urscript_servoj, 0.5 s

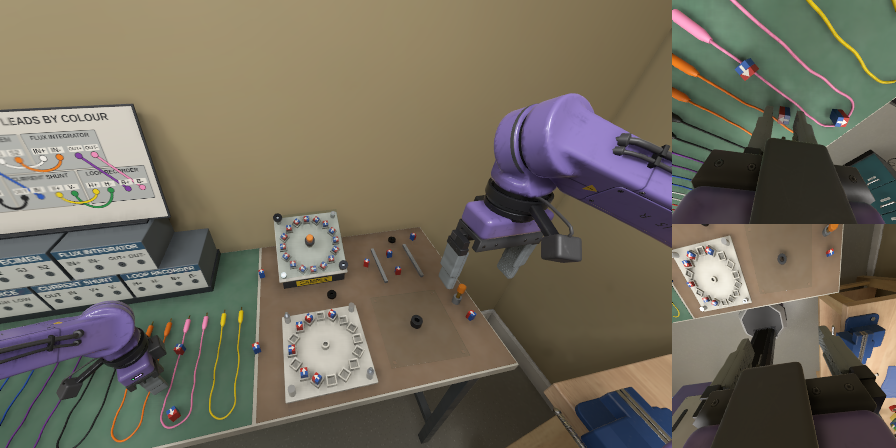R joints 149 72 65 121 -6 -138 103, 360 -290 341, 0 0 -100, 0 -100 0, 94. L joints 131 52 22 112 -61 -61 -6, 450 318 32, 0 0 -100, -89 -45 0, 31. Torso joints 785. Base. Camera 135 -18 653, 77 -16 -62, -20 -98 0
servoj([2.6061, 1.2606, 1.1264, 2.1126, -0.1010, -2.4142, 1.7925]) # right
rq_move(0) # right
servoj([2.2930, 0.9147, 0.3803, 1.9606, -1.0575, -1.0598, -0.1059]) # left
rq_move(171) # left
set_torso([0.785])
set_base([0.000, 0.000, 0.0000])

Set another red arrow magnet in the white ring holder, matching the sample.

servoj([2.2751, 0.9081, 0.3799, 1.9540, -1.0686, -1.0418, -0.1081]) # left
rq_move(255) # left
set_base([0.000, 0.000, -0.0004])
